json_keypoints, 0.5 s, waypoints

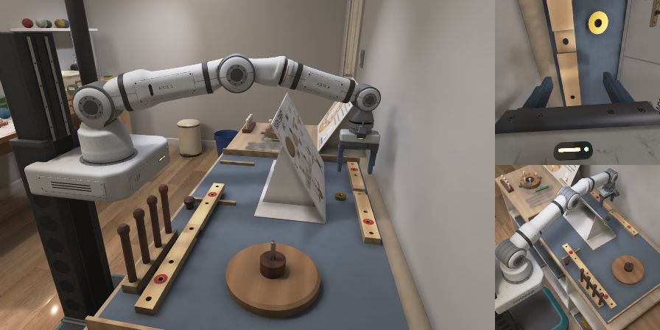R 799 171 78, -1 1 -100, -100 -2 1, 81. Base. Camera 663 -794 480, -20 90 -39, 98 21 -1
{"arm": {"points": [799.6, 169.9, 198.3, 849.6, 171.4, 78.0, 748.3, 169.8, 78.5]}, "base": [0.0, 0.0, 0.000]}

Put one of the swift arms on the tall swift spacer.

{"arm": {"points": [800.2, 155.9, 147.5, 851.2, 156.5, 27.7, 749.9, 155.7, 27.4]}, "base": [0.1, 0.0, 0.000]}
